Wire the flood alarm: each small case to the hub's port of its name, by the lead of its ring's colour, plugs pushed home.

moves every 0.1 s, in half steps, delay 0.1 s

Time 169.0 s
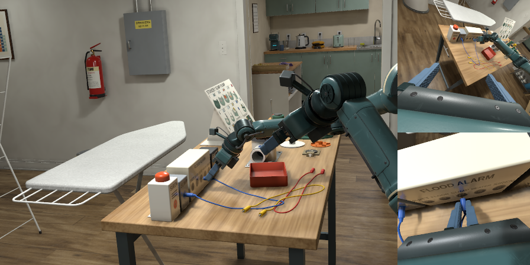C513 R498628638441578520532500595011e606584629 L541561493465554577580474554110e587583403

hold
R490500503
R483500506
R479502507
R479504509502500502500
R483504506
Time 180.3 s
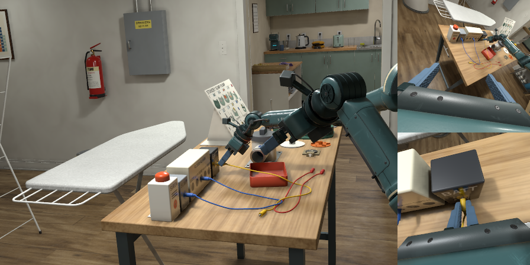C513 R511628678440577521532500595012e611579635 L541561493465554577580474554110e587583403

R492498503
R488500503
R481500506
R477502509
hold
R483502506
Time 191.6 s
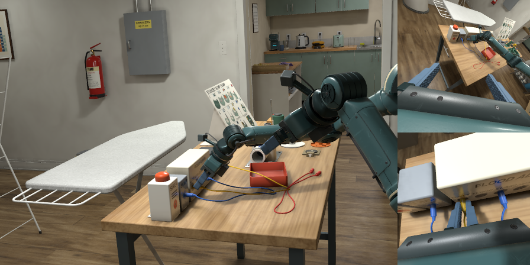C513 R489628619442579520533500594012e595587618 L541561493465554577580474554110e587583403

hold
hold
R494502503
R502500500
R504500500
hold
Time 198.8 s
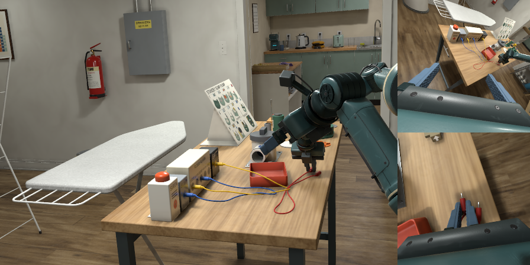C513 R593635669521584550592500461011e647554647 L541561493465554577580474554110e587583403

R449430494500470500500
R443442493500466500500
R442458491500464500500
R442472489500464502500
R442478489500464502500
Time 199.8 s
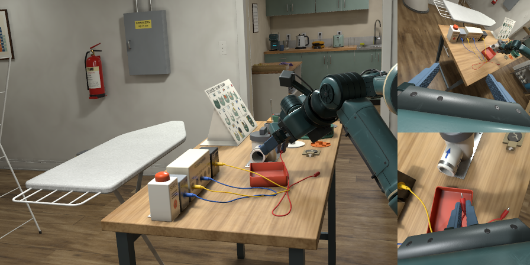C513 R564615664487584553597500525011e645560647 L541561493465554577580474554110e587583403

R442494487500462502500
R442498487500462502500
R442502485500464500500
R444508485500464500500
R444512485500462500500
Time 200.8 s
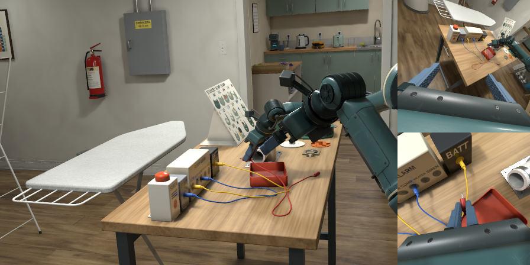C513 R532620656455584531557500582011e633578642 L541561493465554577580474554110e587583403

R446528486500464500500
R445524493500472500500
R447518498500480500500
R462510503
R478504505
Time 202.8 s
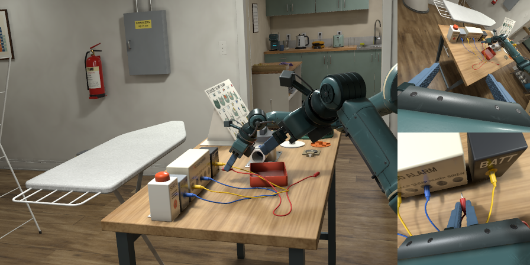C513 R515627655449584518533500594011e617585634 L541561493465554577580474554110e587583403

R469508510
R479504509
R485502506
R486502504
R487500506
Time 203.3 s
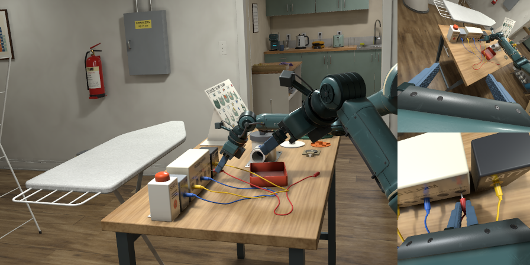C513 R507628658448584518533500594011e608585630 L541561493465554577580474554110e587583403

R490500503
hold
hold
R489500505
R481500508
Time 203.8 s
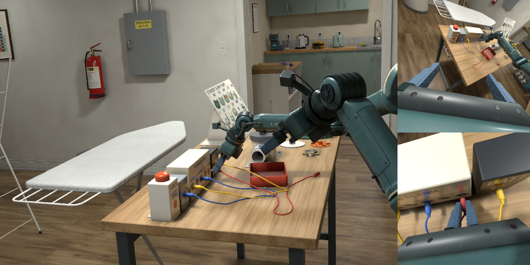C513 R505629658449584517533500595011e606585629 L541561493465554577580474554110e587583403

R479502511
R477504511
hold
hold
hold
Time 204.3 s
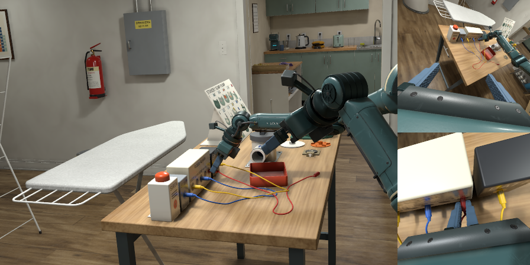C513 R503629659450585517532501595012e602583626 L542561493465554577580474554110e587583403

hold
R495502505
R502500502
R504500502
hold
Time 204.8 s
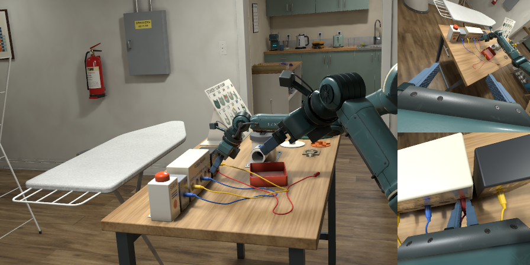C513 R503629659448584517533500595011e603584627 L541561493465554577580474554110e587583403

hold
hold
R504498500500500498515
hold
hold
hold
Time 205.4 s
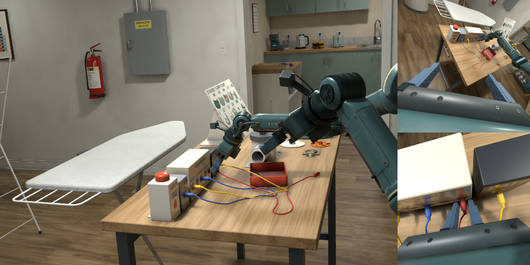C513 R504628659449584517533500595026e604584627 L541561493465554577580474554110e587583403

R498502500
hold
R500500500
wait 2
R515482494
R533466490500504500500
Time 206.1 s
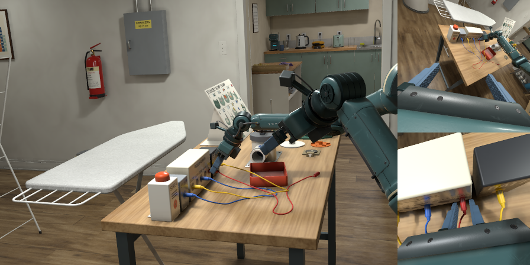C513 R503629659449584517533500595026e604584627 L541561493465554577580474554110e587583403

R553462490500514500500
R565468490500524500500
R564482494500532500500
R558496499498536500500
R554502500498536500500
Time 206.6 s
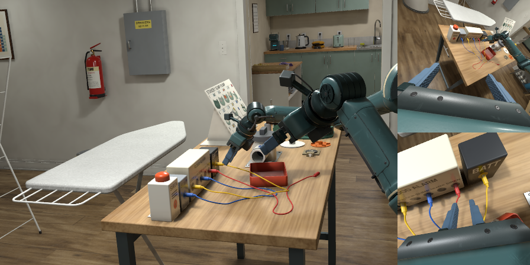C513 R518620657452584526548500588026e618583636 L541561493465554577580474554110e587583403

R552502500500536500500
R552502500500536500500
R553504502498536500500
R553504502498536498500
R552504500500536498500
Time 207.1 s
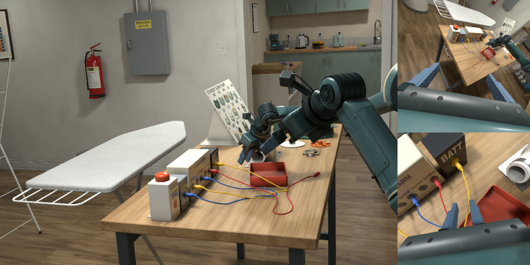C513 R532621656464584541575500566026e627582639 L541561493465554577580474554110e587583403

R554502500500536500500
R554502500500536500500
R554502500500534498500
R554502500500536498500
R554504498498536500500
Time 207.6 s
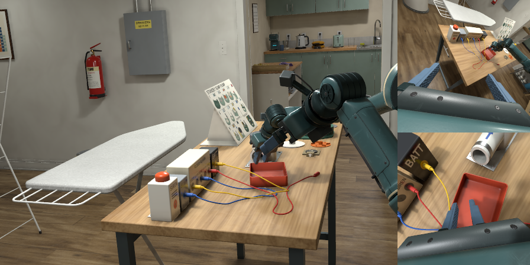C513 R547622656480584550593500538026e632580641 L541561493465554577580474554110e587583403

R554504498498536500500
R554502498500536500500
R554502498500536500500
R554504496500536498500e513486507
R554502498500536498500e515476510
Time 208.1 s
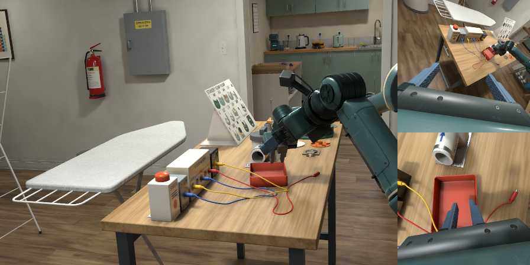C513 R562622655497584554600501504026e637579642 L541561493465554577580474554110e587583403

R556502495498536500500e515478508
R556504495498536500500e515482506
R554502496500536498500
R554502496500536498500
R556502495500536500500
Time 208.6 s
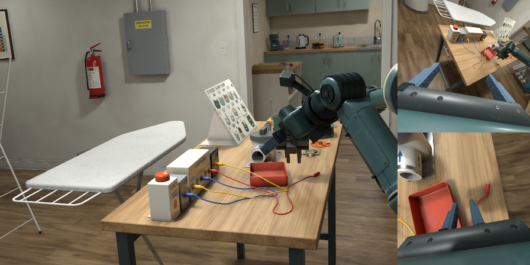C513 R577623654516585551595500470026e641573644 L541561493465554577580474554110e587583403

R554502496498534500500
R546502495498530500500
R538502495500524500500
R526502497500518500500
R514500498500510500500
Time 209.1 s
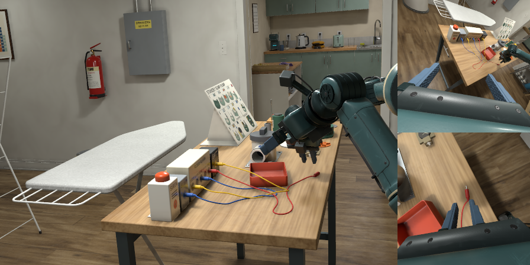C513 R589624652529585544584500445026e646564646 L541561493465554577580474554110e587583403

R506500499
hold
hold
hold
hold
R507512509
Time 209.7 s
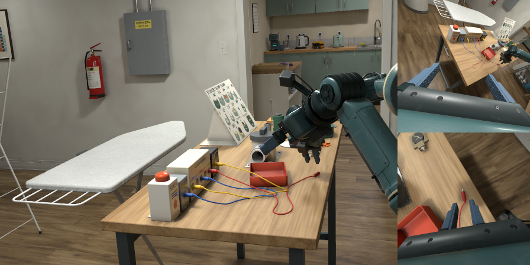C513 R592624652532585543580500440026e646562647 L541561493465554577580474554110e587583403

R515526520
R519538526
R519544528
R515544520
R507540509498500500492
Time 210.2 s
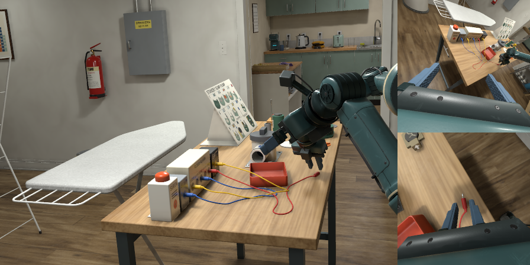C513 R596631657532585543580500440026e647557647 L541561493465554577580474554110e587583403

R502530502
R500518500
R500510500
R500506500
hold
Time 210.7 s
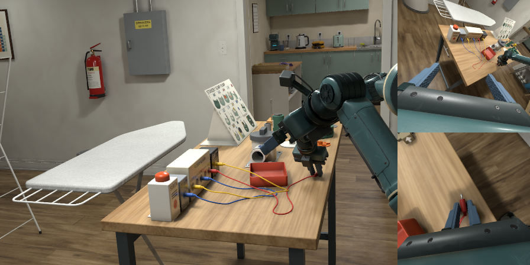C513 R597638658532585542580500440018e647562647 L541561493465554577580474554110e587583403

hold
R500504500500500500482
hold
hold
hold
hold
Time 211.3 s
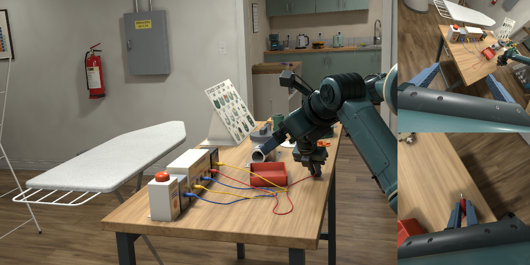C513 R596638659531585543580501440012e647563647 L541561493465554577580474554110e587583403

hold
R493480493500496498500
R482456486500490498500
R465434476500482502500
R452428466501476506500
R440442457501470508500
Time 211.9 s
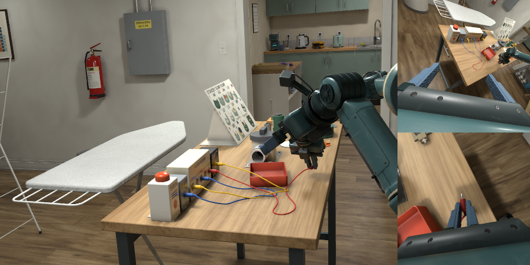C513 R591628655526585546586501449012e647560647 L541561493465554577580474554110e587583403

R432464452499466510500
R429480448499466512500
R429486446499466512500
R429488444497464512500
R431488444497464512500e467524490
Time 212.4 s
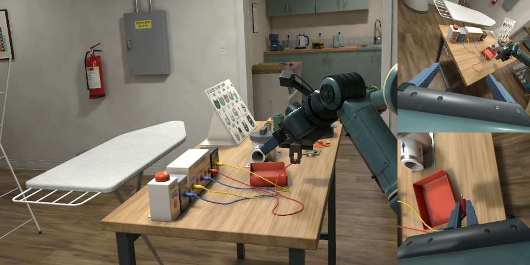C513 R573620641503587550597510478012e641574644 L541561493465554577580474554110e587583403

R431490444497464510500e465520490
R429490444495462509500
R429494442495462507500
R431496442497464506500
R431500442498464504500
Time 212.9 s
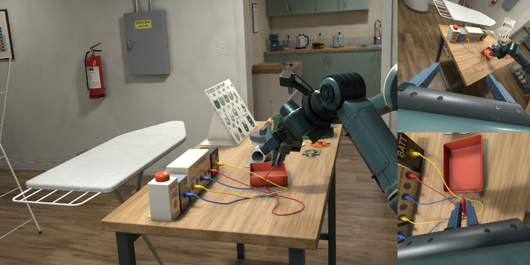C513 R553617626479588543598518512012e630582640 L541561493465554577580474554110e587583403

R430502440500462502500
R430504440502462500500
R430506440502462498500
R433510442504462498500
R433512442506464497500
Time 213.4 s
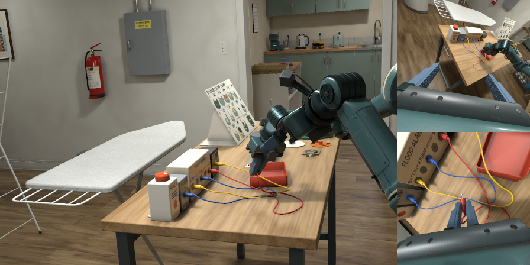C513 R534618610465587534587517546012e616589631 L541561493465554577580474555110e587583403

R435512441508464497500
R435512441508464497500
R435514441508464497500
R435514441508464497500
R435514443510464499500
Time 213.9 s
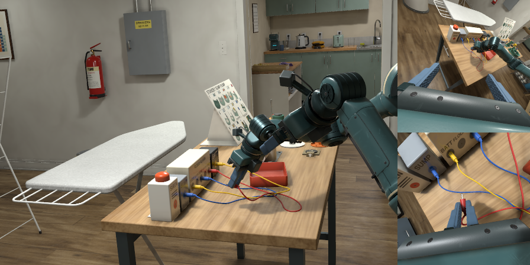C513 R515622594458587527567509574012e601591621 L541561493465554577580474555110e587583403

R435514443510464499500
R435514443510462499500
R435512445508464501500
R437512461506472501500
R443510479504482502500
